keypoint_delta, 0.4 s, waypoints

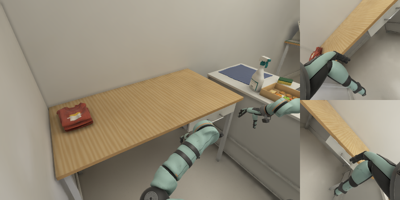R 520 661 762, -7 99 12, -48 -14 87, 81, tips 13 -10 103, 18 86 105, 4 90 105. L 161 631 545, 8 100 -3, 48 -7 -87, 81, tips 13 10 103, 18 -87 105, 3 -89 106. Base. Camera 1523, -2 55 84, 100 4 0

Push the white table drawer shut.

done
